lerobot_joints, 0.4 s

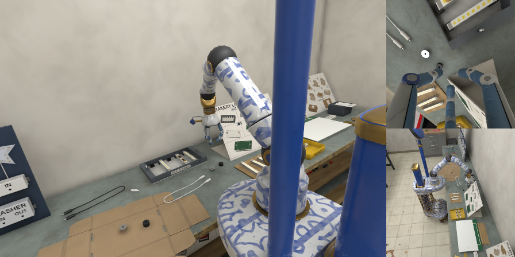R joints -5 40 -24 89 16 56 35, 558 -106 126, -2 -2 -100, 52 -85 1, 35, tips 0 -26 147, 22 13 146, -22 13 146. Torso joints 586. Base. Camera -280 452 594, 82 -44 -36, -51 -86 -10
{"j1.pos": -5.2, "j2.pos": 39.5, "j3.pos": -24.0, "j4.pos": 89.5, "j5.pos": 16.5, "j6.pos": 55.7, "j7.pos": 35.0, "grip.pos": 25, "thumb_x.pos": 0.0, "thumb_y.pos": -25.9, "thumb_z.pos": 146.6, "index_x.pos": 21.8, "index_y.pos": 13.2, "index_z.pos": 146.3, "middle_x.pos": -21.9, "middle_y.pos": 12.7, "middle_z.pos": 146.2, "t1.pos": 586.2, "forward.pos": 0.0, "left.pos": 0.0, "turn_left.pos": 0.0}

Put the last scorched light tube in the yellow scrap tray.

{"j1.pos": -14.7, "j2.pos": 50.7, "j3.pos": -27.0, "j4.pos": 75.5, "j5.pos": 23.7, "j6.pos": 59.4, "j7.pos": 60.1, "grip.pos": 25, "thumb_x.pos": 0.0, "thumb_y.pos": -26.1, "thumb_z.pos": 146.7, "index_x.pos": 21.8, "index_y.pos": 13.2, "index_z.pos": 146.4, "middle_x.pos": -21.2, "middle_y.pos": 12.7, "middle_z.pos": 146.2, "t1.pos": 585.7, "forward.pos": 0.0, "left.pos": 0.1, "turn_left.pos": 0.0}
